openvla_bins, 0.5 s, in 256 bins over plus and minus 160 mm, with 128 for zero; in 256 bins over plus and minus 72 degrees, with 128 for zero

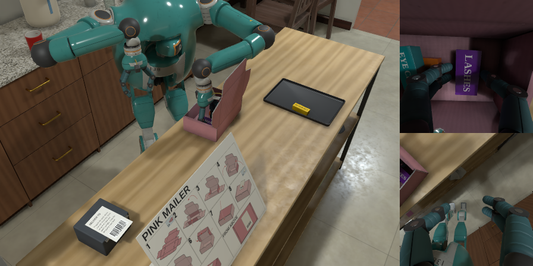R -228 -160 1394, 5 84 55, -94 22 -26, 60, tips 0 -39 146, 12 38 147, -12 38 147. L 39 -49 1487, 14 78 60, -50 58 -64, 53, tips 0 35 145, 12 -33 147, -12 -36 146. Base. Camera 995, 0 -74 -68

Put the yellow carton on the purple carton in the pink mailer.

128 128 128 128 128 128 121 128 128 128 128 128 128 128 128 128 123 76 94 128 128 128 96 128 127 128 128 129 128 128 131 128 128 128 128
